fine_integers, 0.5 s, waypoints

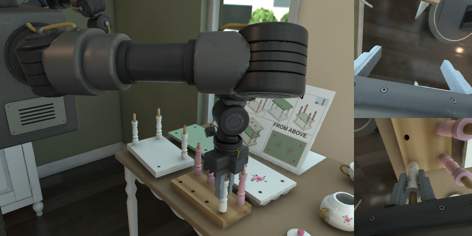R 406 -393 95, 0 0 -100, 100 0 0, 21. L 423 284 240, 0 -20 -98, -100 0 0, 110. Base. Camera -87 -838 567, 56 73 -38, 80 -60 1
40640,-39308,9547,-22184,-22202,-39,2070,42289,28429,23960,21160,-21135,2186,11000,0,0,0

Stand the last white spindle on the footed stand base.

40447,-33678,13616,-22239,-22229,24,70,44756,17859,21493,19941,-21105,3020,11000,-11,1,3
